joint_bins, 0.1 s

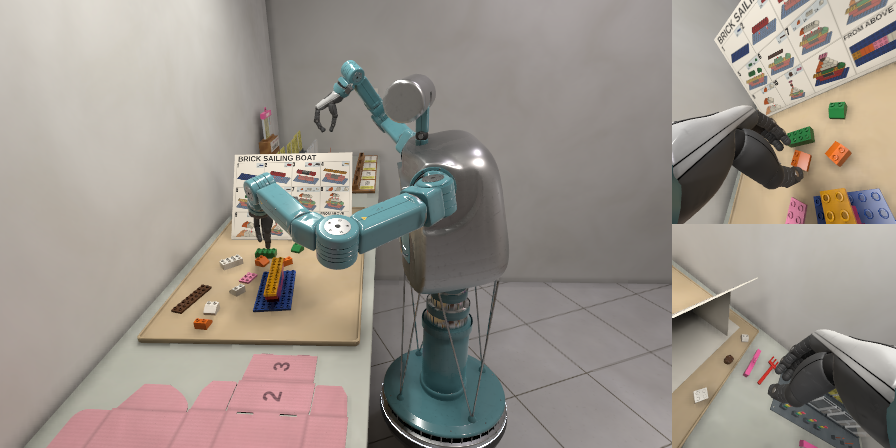R joints 131 70 -66 114 91 -110 49, 426 -349 324, -1 0 -100, 99 -14 -1, 16, tips 15 31 124, 21 63 125, 4 62 125. L joints 92 44 -69 93 94 -69 -16, 569 155 96, 0 0 -100, -47 88 0, 38, tips 15 -21 124, 21 -73 125, 5 -74 125. Torso joints 217. Base. Camera 241 1240 617, 10 -91 -40, -100 -8 -5

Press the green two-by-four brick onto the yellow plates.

128 128 128 128 128 128 128 44 128 128 128 128 128 128 128 128 128 128 118 129 116 134 123 110 103 128 128 128 128 128 128 128 128 128 128 128 128 128
